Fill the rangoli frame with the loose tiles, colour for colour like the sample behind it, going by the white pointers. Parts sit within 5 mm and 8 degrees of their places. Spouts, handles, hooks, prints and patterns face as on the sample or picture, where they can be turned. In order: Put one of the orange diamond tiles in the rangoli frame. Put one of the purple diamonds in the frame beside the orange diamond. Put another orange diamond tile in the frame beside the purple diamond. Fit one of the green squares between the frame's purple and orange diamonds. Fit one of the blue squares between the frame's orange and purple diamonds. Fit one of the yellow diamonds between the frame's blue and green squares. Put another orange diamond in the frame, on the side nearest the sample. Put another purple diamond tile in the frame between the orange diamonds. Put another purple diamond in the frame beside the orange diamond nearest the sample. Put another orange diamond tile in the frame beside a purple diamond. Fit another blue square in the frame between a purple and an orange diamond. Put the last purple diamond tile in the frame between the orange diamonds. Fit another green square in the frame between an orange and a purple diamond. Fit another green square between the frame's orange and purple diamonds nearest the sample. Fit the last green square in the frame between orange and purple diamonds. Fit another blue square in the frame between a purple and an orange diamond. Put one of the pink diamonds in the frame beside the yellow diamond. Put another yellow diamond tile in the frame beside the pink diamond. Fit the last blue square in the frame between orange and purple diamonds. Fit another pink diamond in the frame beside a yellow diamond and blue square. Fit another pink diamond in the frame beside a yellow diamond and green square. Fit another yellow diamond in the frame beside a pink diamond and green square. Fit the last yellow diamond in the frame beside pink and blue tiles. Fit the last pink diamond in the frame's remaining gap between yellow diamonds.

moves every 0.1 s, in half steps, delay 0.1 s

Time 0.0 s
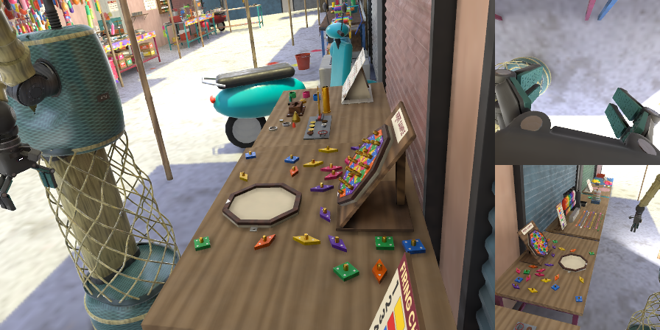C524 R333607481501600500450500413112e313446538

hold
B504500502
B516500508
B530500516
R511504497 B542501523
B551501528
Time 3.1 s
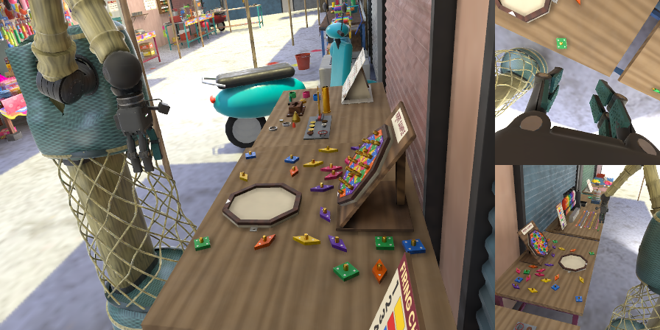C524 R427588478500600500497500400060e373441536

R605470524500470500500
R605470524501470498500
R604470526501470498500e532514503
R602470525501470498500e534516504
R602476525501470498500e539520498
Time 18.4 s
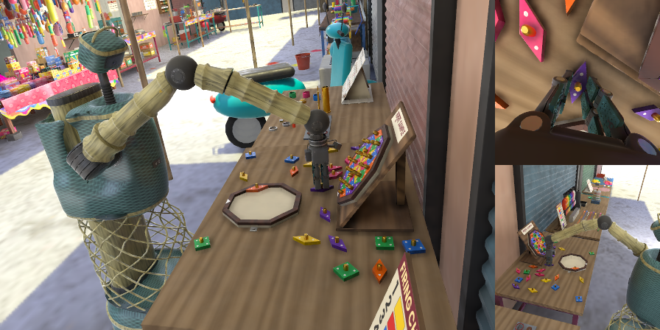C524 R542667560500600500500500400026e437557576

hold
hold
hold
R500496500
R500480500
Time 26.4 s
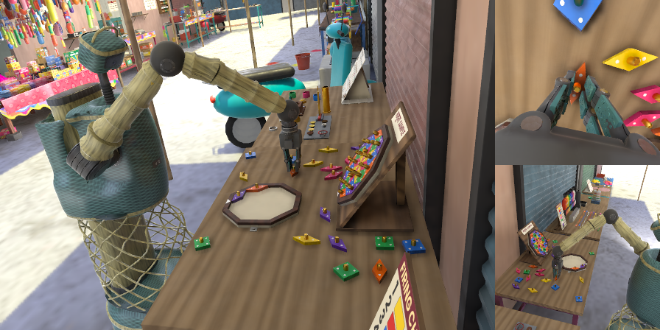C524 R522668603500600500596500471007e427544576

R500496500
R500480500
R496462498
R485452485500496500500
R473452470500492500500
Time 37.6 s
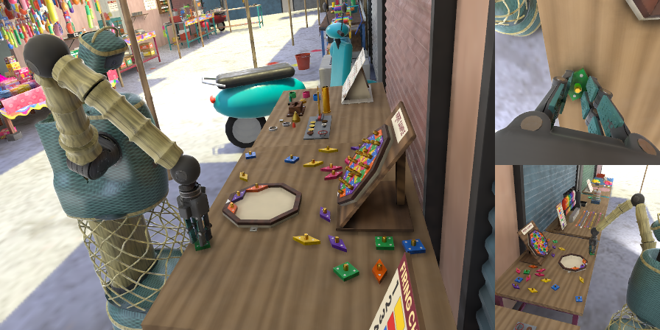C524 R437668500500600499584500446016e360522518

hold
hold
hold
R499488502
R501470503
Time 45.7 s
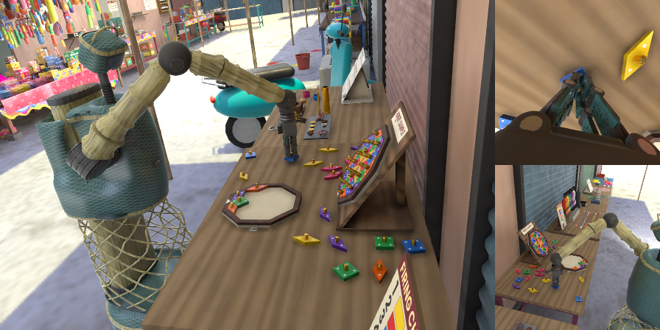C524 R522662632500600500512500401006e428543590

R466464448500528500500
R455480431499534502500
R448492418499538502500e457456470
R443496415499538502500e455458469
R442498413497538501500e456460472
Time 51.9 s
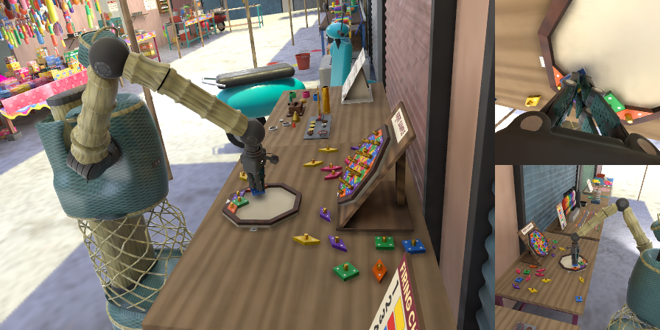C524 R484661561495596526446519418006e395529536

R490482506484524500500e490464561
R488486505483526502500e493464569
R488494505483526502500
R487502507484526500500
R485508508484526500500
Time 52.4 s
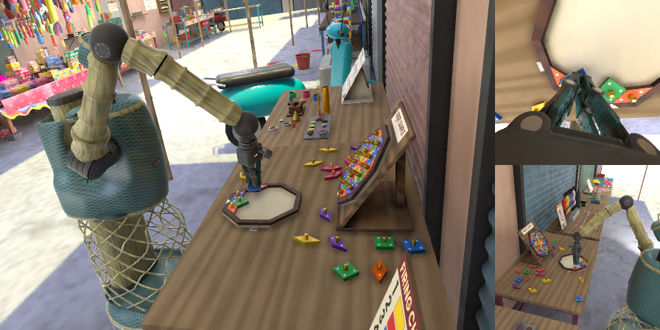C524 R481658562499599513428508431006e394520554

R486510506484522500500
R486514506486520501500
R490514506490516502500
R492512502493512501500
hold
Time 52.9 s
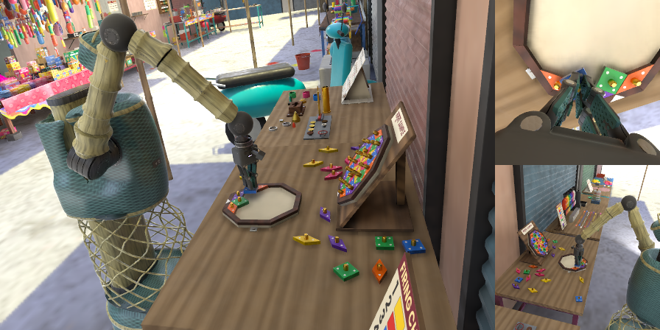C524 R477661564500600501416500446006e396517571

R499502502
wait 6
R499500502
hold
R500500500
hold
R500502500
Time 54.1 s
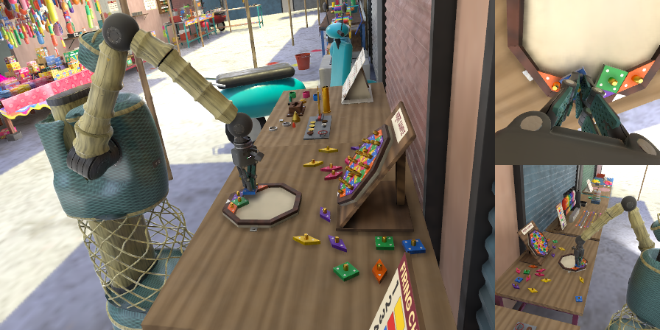C524 R477662564500600500415500447006e397517572

R498504499500498500500
R499506497500496500500
R501508498
R499510502
R495508504
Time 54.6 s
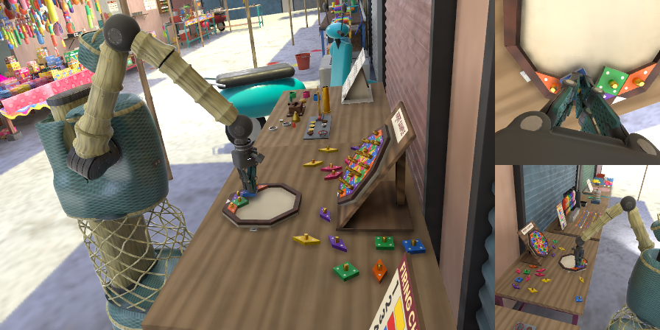C524 R477664564500600500416500446006e398518571

R494508506
R497508505
R497510505502500501510
R497508505502500501509
hold
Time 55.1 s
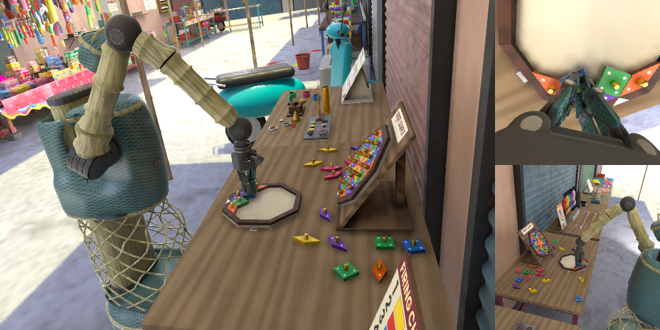C524 R476666564500600500416500446016e399518571

hold
hold
hold
hold
hold
R500478500
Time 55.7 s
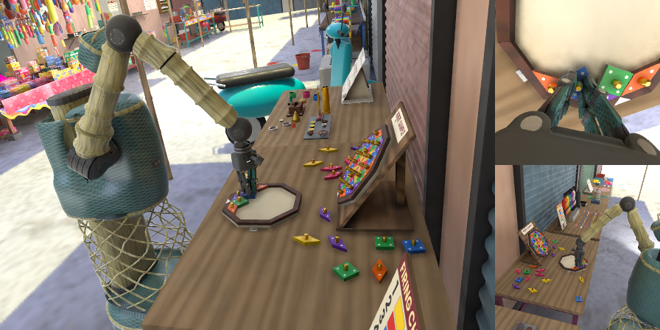C524 R476666564500600500416500446015e399519571

R499460502500500500511
R498458517498502499500
R495472536500506500500
R493486560500508500500
R489494576500510500500
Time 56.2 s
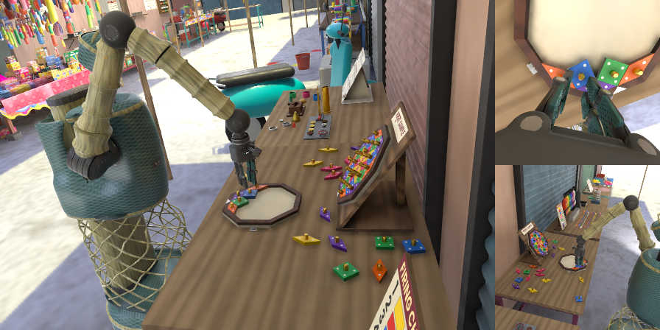C524 R475658570500600500415500448026e393514578

R486498590500512500500e495492561
R486500594500512500500e492494562
R485502592502510501500e494496558
R487500588502512501500e494498533
R490498578500512500500e495498513
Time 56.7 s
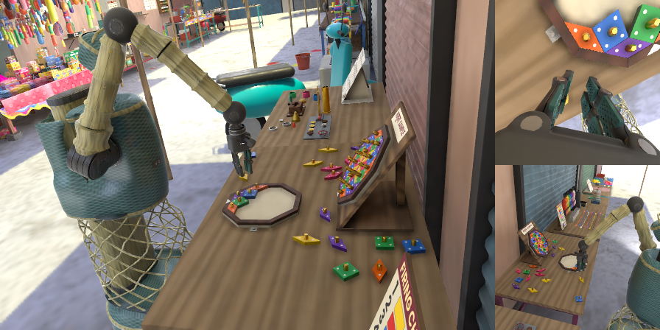C524 R472658594500600500410500457026e391513594

R490502561500510500500e500500500
R494514542502508501500e510504498
R497526523
R500524509
R499512502
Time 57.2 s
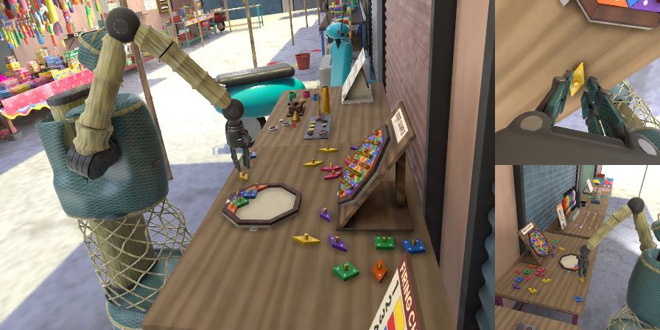C524 R470662607500600500407500464026e394514596

R498504499
hold
hold
hold
R499514502
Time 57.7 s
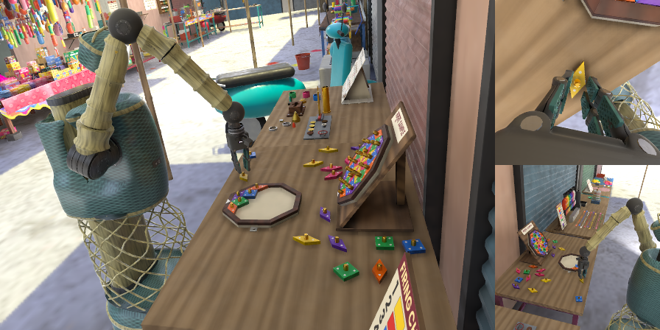C524 R470663607500600500407500464026e394514596

R500528504
R500528504
R499518502
hold
R500502500
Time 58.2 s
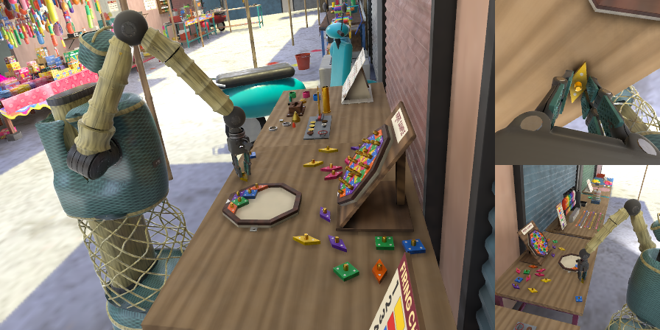C524 R470668607500600500407500464026e398517597

R500500500500500500474
hold
hold
hold
R500496500
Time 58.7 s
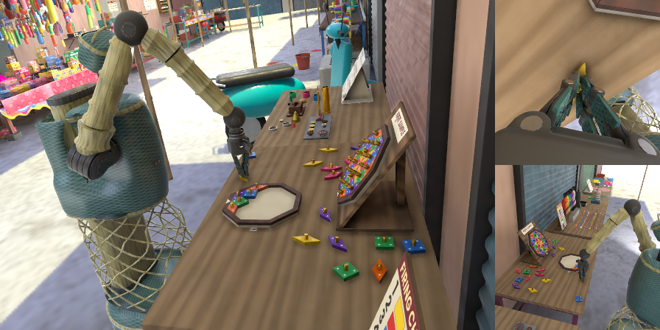C524 R470668607500600500407500464006e398517597

R500480500
R501462498
R502452483500494500500
R505454464500486500500
R510464442500480500500
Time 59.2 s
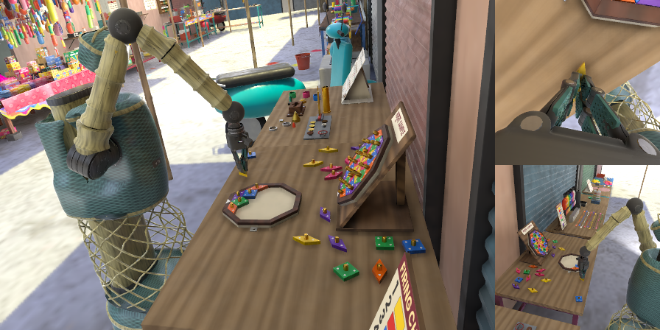C524 R470660605500600500408500461006e392513592

R513478425500478500500e490496425
R514490414500476500500
R516496406500474500500
R516500406500474500500
R515500404498474499500
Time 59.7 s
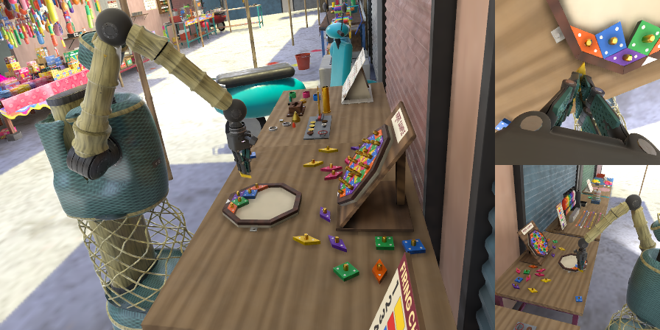C524 R474655582500600501419500441006e391514570

R515500404498474499500
R515500408498476499500
R514502419498476499500e496520427
R512506431500478500500e498520436
R507514454500482500500e504518459
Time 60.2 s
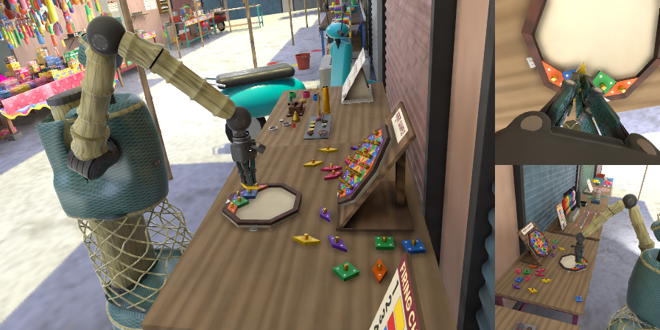C524 R477656558500600500435500424006e390519549

R504524475498488499500e512516477
R503524490
R501516498
R499510502500500500500
hold
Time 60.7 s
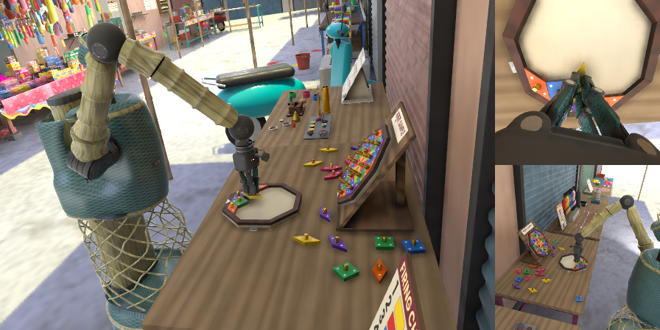C524 R478661553500600500441500419006e393522546

R500502500
hold
hold
hold
R500502500500502500500
R500504500500504500500
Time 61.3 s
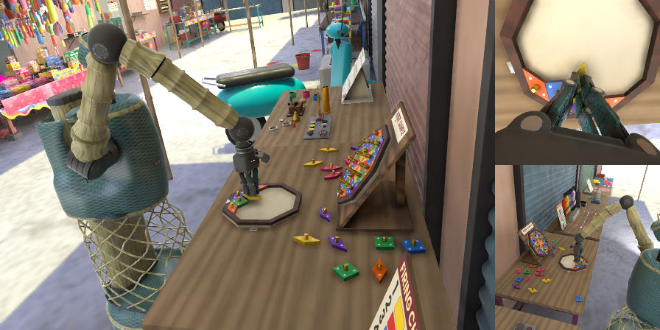C524 R478662553500600500441500419006e393522546

R500508500
R499510502
R496510503
R494508503
R495508504
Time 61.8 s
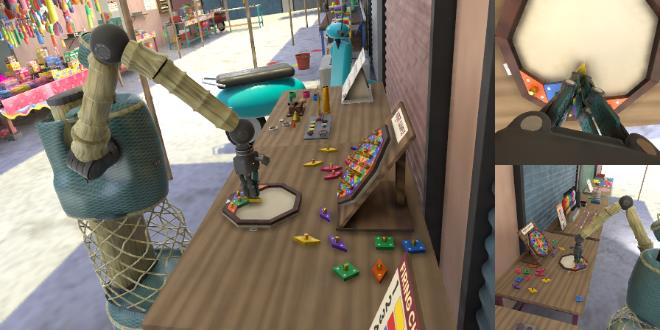C524 R478664553500600500440500420006e394523547

R498508504500500500510
R499506502500500500509
hold
hold
R499496502
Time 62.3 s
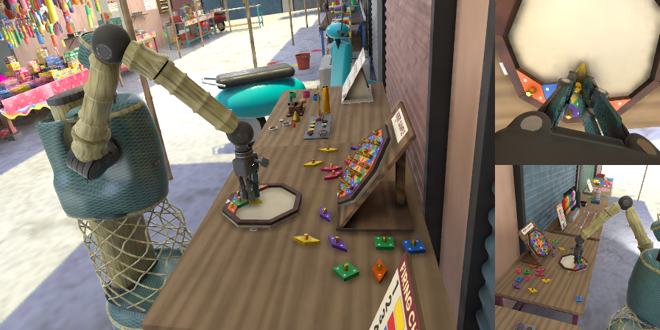C524 R477666553501600500440500420015e395523547

R499480502
R501460498500500500511
R512450490500496500500
R526452480502490501500
R544460464502486501500
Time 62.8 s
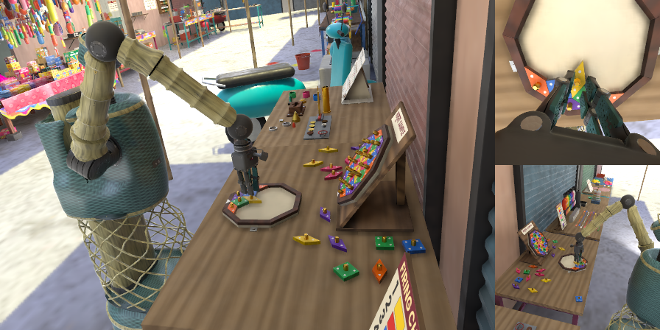C524 R479657552501600500442500419026e390521545

R555466452500482500500e508524459
R559476448500480500500e518532458
R561484449500480500500e523536460
R553492456500482500500e525534466
R542498463498484499500e521528473
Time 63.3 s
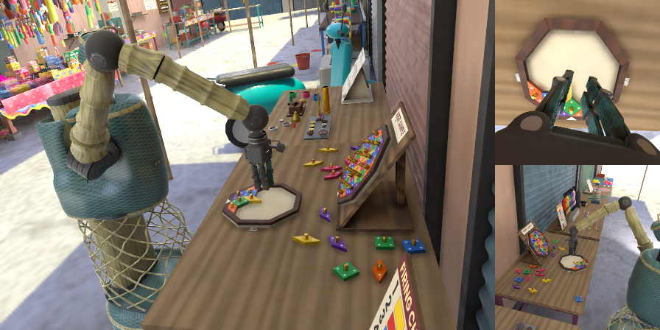C524 R494650539500600501457500410026e395529534

R528500477499486497500e516520483
R517500489501490498500e509512491
R507498495e504506497
Re500502500
R500500500498500499500
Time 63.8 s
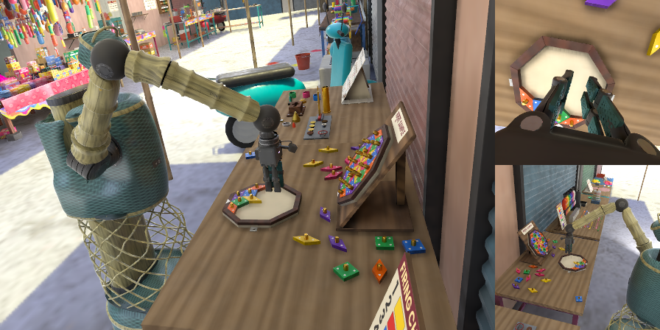C524 R500650534500600501465501406026e397532532

hold
hold
hold
B503500504
B512500517
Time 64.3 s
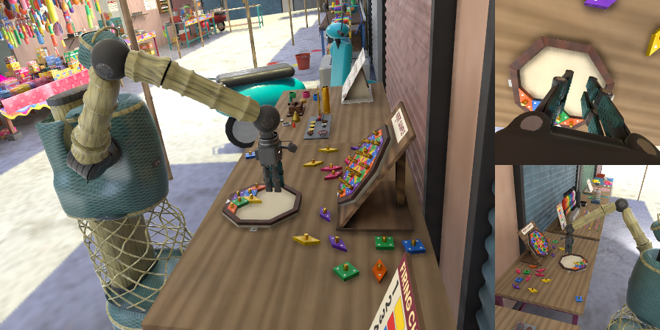C524 R500650534500600500465500406026e399532533

B524501532
R509506505 B535501542
B542501548
B545501554
R500498504 B544501556
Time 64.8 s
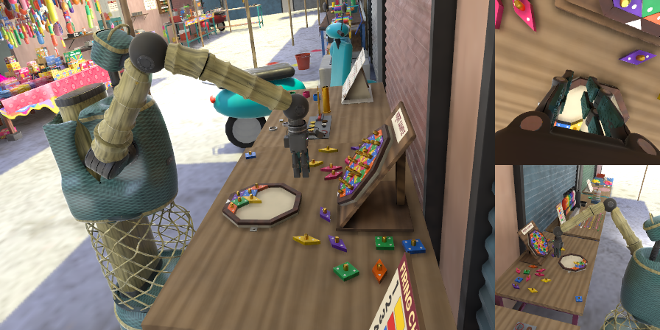C524 R534650560500600500482500402026e438532542

B540501551
B532500541
R496496498 B520500526
R496496495 B508499511
R494496494
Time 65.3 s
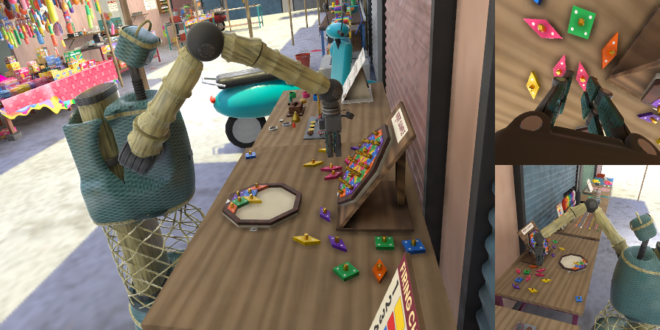C524 R561650588500600500497500400026e464532553

hold
hold
hold
R499498502
hold
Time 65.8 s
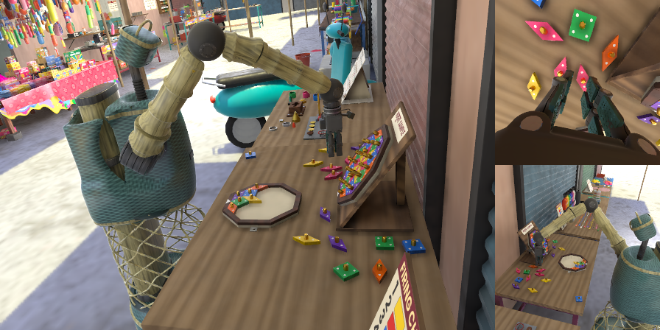C524 R561650587500600500497500400026e464532553

hold
hold
hold
R509506491497500501492 B500500500
R521516482494500503500
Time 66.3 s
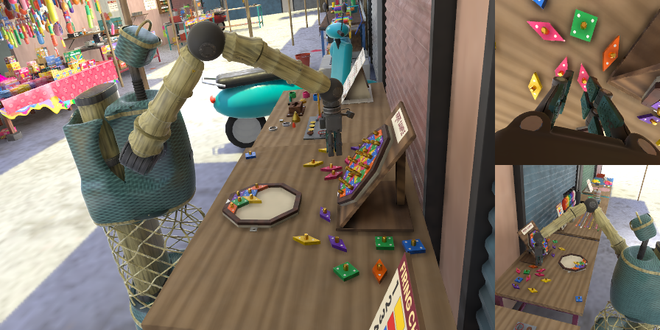C524 R561650588500600500497500400026e465533553

R532524474492500502500
R536530467493500501500
R541530461493502501500
R544532460493502501500
R540530467493500501500
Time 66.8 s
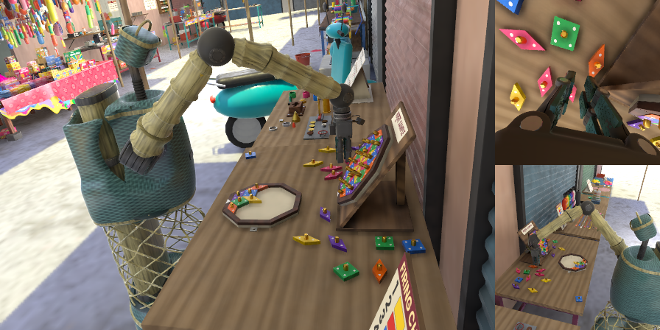C524 R571657579498600493497493400018e474541556

R530524473493500501500
R519514481493500501500
R512506490493500501500
hold
R500500500
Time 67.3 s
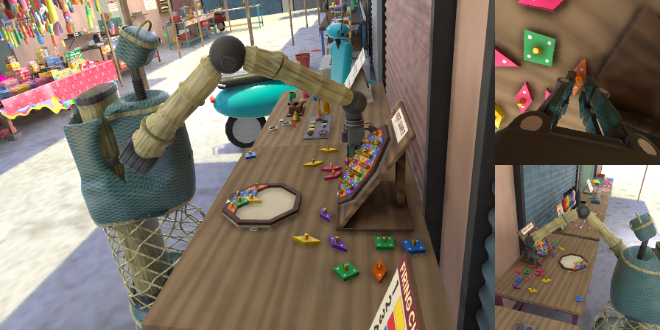C524 R577662573496599487497487401018e479545559

R498500499498500499500
hold
hold
R501502498
R501508494
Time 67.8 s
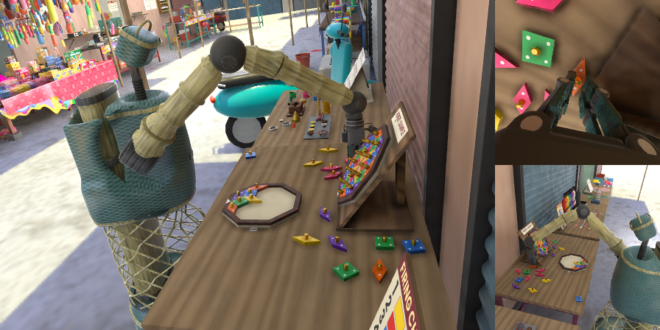C524 R577662573497599486497486401018e479545559

R501516494
R498520495
R497520496e506510492
R498516499
R500510500
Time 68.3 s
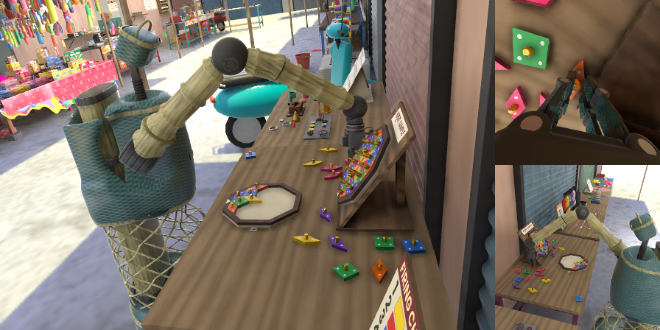C524 R577666572497599486497486401018e480547558

hold
hold
R500498500500500500482
hold
hold
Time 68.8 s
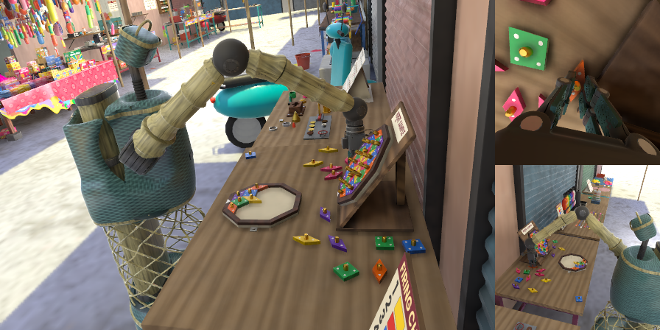C524 R577667572497599486497486401010e480548558

hold
hold
hold
R500482500
R497462501
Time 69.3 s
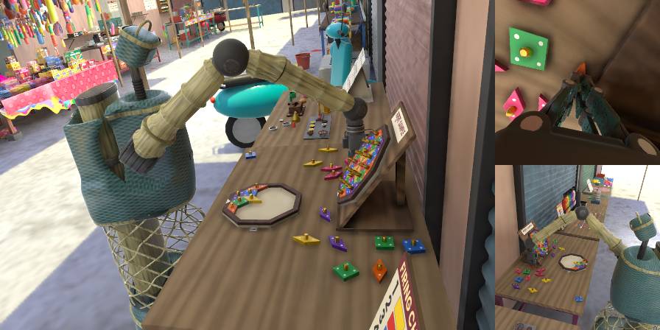C524 R577667572497599487497486401006e480547558

R488448505498508499500
R476450510499518497500
R462466516499526497500
R450482517499530497500
R441492516500532496500e464458517
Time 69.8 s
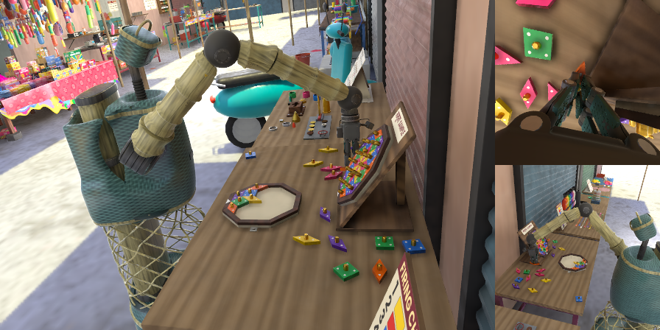C524 R571656574497599487481486403006e472537562

R435496515500534496500e460460511
R433498512502534496500e459460512
R433498507504534497500e459460512
R433498503504534497500e459462510
R434498497502532496500
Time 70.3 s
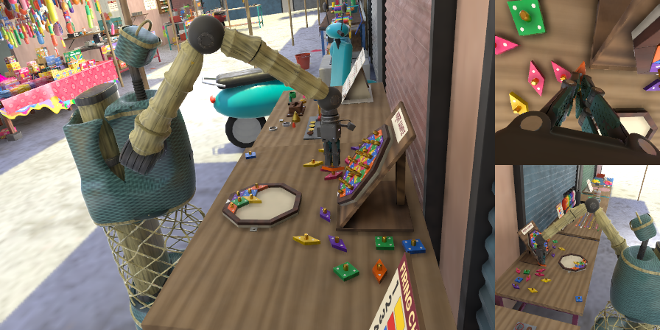C524 R553656577497599489451490413006e460525565

R433498489502532496500
R435498486504534497500
R438498476504534497500
R441498471504532497500
R441498466503534499500
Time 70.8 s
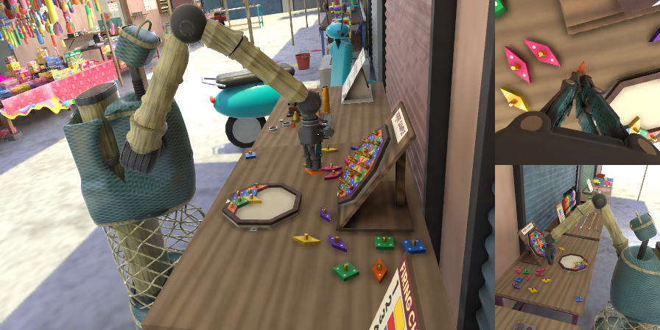C524 R535656573499600493426495433006e448517567

R444498461503534499500e463480489
R450498458501532498500e463482485
R453498452503532499500e465484486
R457498450504534497500e468486488
R459498449503534499500e471488487
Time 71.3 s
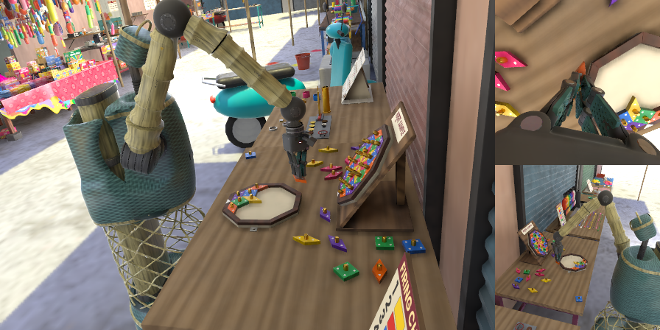C524 R520655561499600497409498459006e438512563

R465500454503532499500e477490488
R473506461503528499500e485494490
R481516472500522500500e502500496
R491524484500516500500
R497522494
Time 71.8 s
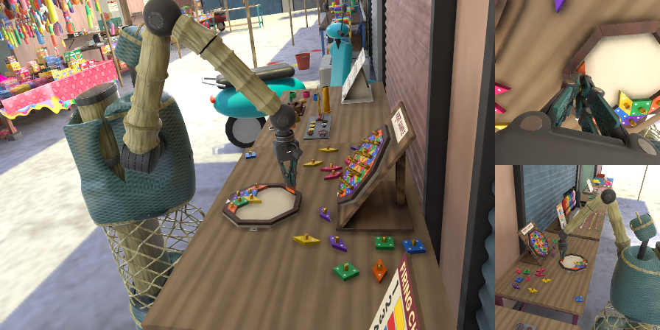C524 R513658551500600500401500484006e436511560

R498516499
R500510500498500499500
hold
R499502502
hold
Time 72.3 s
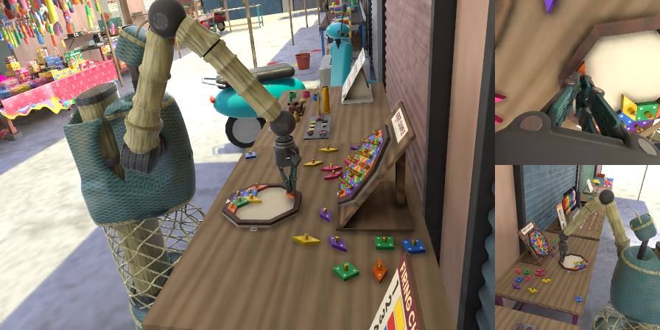C524 R513661550500600500401500486006e438512561

hold
hold
R499502502500498500500
R498504504500492500500
R500508504501490503500
R501510503
